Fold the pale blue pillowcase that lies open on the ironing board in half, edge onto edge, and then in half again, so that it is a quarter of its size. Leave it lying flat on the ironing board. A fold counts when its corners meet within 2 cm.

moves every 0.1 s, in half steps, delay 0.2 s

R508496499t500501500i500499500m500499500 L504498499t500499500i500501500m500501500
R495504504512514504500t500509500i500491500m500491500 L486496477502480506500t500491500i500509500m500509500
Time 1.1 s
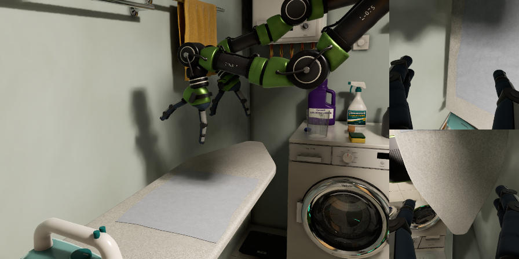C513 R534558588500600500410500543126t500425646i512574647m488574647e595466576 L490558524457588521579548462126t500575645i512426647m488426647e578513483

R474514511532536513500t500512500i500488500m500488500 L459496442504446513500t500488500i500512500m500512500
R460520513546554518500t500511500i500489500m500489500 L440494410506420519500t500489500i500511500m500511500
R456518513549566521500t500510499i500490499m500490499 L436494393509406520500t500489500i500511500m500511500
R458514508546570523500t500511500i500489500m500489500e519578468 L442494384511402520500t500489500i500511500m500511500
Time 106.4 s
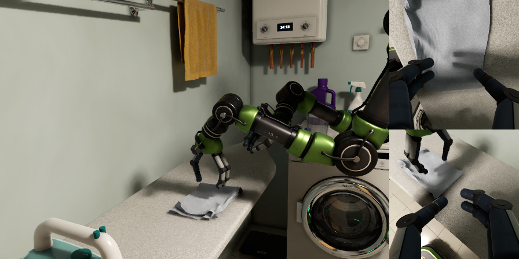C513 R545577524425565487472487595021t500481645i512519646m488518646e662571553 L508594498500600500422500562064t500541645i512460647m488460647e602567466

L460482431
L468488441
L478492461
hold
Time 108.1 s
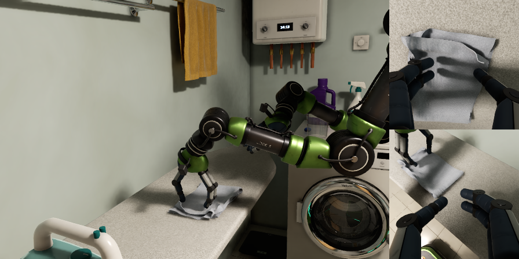C513 R545577524425565487472487595021t500481645i512519646m488518646e662571553 L498603481501600499410501543064t500541645i512460647m488460647e597565461

hold
hold
L501498497t500509500i500492500m500492500
L500498494t500517500i500483500m500483500
L501498489t500523500i500478500m500477500
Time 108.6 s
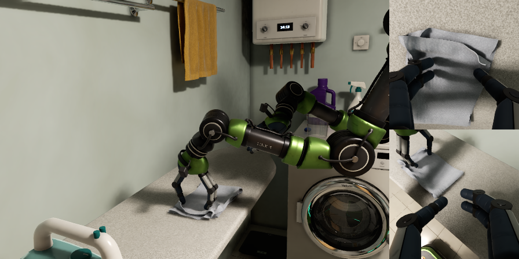C513 R545577524425565487472487595021t500481645i512519646m488518646e662571553 L498604482501600499409502542064t500541645i512460647m488460647e597565461

L499498485
L499498485
L497500486t500503500
L497500486
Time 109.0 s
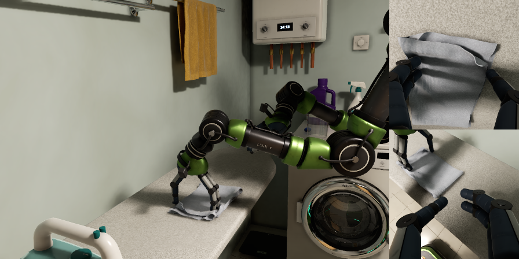C513 R545577524425565487472487595021t500481645i512519646m488518646e662571553 L497604480501600499409502542109t500564646i512438647m488438647e597565461

L497500484
L497498484
L497498486
L499498485i500499500
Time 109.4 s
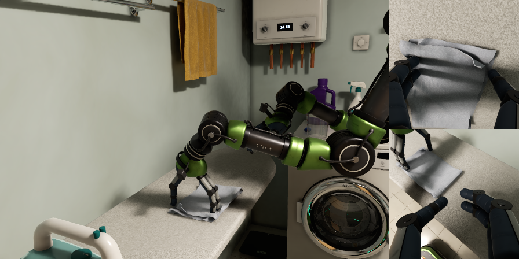C513 R545577524425565487472487595021t500481645i512519646m488518646e662571553 L496604477501600499409502542112t500565646i512437647m488436647e596565460

L499500485
L499500485
L498500488
L499498490
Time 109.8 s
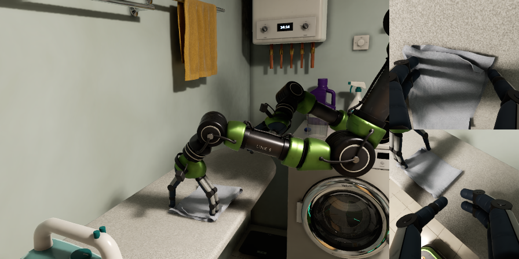C513 R545577524425565487472487595021t500481645i512519646m488518646e662571553 L496604475501600499409502542112t500565646i512436647m488436647e596565459

L499498492
L500498494
hold
hold
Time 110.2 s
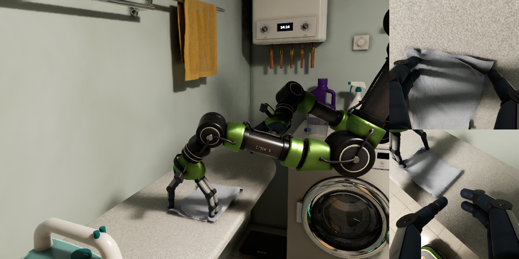C513 R545577524425565487472487595021t500481645i512519646m488518646e662571553 L495604473501600499409502542112t500565646i512436647m488436647e595564459

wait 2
L503500501
L503504501
L503506501
L504508501
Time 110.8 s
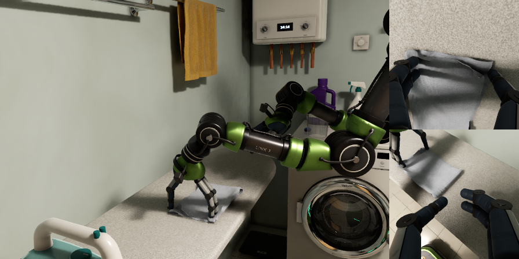C513 R545577524425565487472487595021t500481645i512519646m488518646e662571553 L495605473501600499409502542112t500565646i512436647m488436647e595564459

L504508501
hold
L502506499
hold
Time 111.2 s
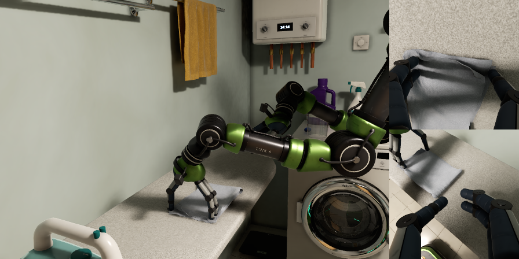C513 R545577524425565487472487595021t500481645i512519646m488518646e662571553 L495606473501600499409502542112t500565646i512436647m488436647e595565459

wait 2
R478510486499496498500 L504492501t500492500i500508500m500508500
R456522470501492497500 L504480501t500489500i500512500m500512500
R439534457503490495500 L504470501t500489500i500512500m500512500
R435540450503488495500 L502464499501502502500t500489500i500511500m500512500
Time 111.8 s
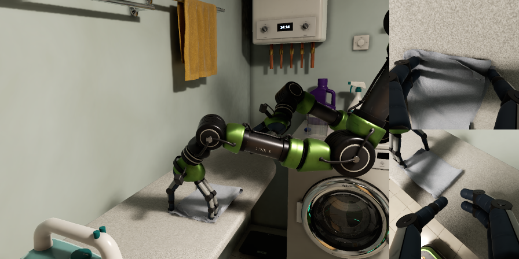C513 R544578523425565486471488595021t500481645i512519646m488518646e661571553 L495605473502600499409502542105t500562646i512440647m488439647e595564459

R437542445502488493500 L502462499t500493500i500505500m500505500
R440544442500486494500 L505462503499502498500t500479499i500516500m500516500
R443546437501488496500 L510464511496504493500t500498500i500503500m500503500
R443548433501490496500 L519466519493506485500t500491500i500508500m500508500
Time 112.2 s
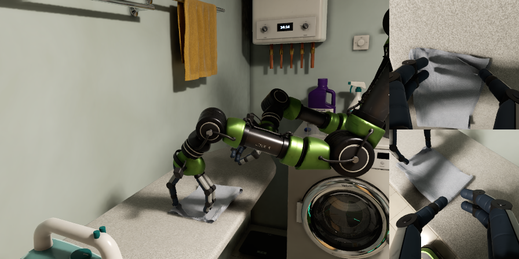C513 R533585515429568482465487593021t500481645i512519646m488518646e651568551 L495600473501600499410501543081t500549646i512451647m488451647e595564459

R447548431501490496500 L524470528492508482500t500507500i500496500m500496500
R455548435501492496500 L530474532491508480500m500497500
R466546450501492497500 L527480529489508480500
R480546465501494497500 L523484524490506482500
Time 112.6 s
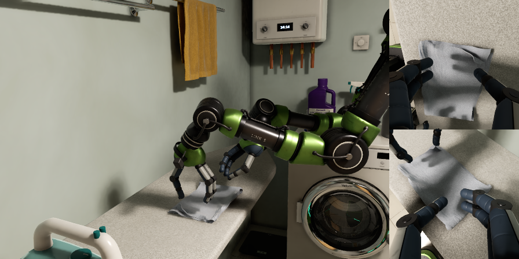C513 R523593504432570478459488590021t500481645i512519646m488518646e640563547 L498595476508600496412509546069t500543646i512457647m488457647e592563460

R489548480 L515494514494504487500
R497546492 L509500508
R501534497500498500500 L505504503
L503502501
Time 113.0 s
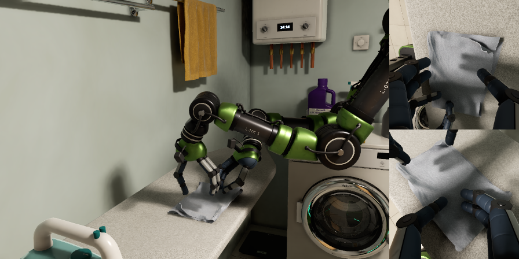C513 R519601498434571477456488589021t500481645i512519646m488518646e633559544 L501594479517598490414519548075t500547646i512454647m488455647e589561463

hold
R503500501
hold
hold
L498516494
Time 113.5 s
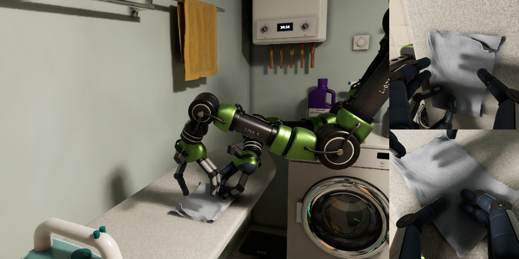C513 R519604498434571476455488589021t500481645i512519646m488518646e633558544 L501594479518598490415520548076t500547646i512454647m488455647e589561463

R503500501 L496534489
R503502501 L496544487
L496540489
R503502501 L500530494
L501518497
